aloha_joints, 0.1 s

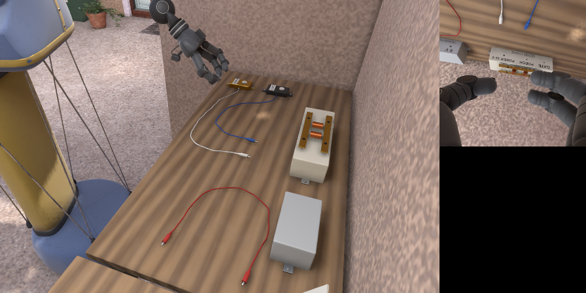R joints 114 13 -133 127 -76 -39 126, 736 -130 262, 68 -21 -70, 22 97 -8, 43, tips 0 -33 158, 15 32 160, -15 32 160. Torso joints 815. Camera 748 -1028 707, -1 77 -63, 100 2 1
[1.990, 0.230, -2.324, 2.218, -1.321, -0.676, 2.199, 0.28, 0.000, -0.033, 0.158, 0.015, 0.032, 0.160, -0.015, 0.032, 0.160, 0.815]

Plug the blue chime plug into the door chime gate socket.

[2.014, 0.190, -2.340, 2.197, -1.312, -0.594, 2.348, 0.29, 0.000, -0.034, 0.158, 0.015, 0.033, 0.160, -0.015, 0.033, 0.160, 0.816]
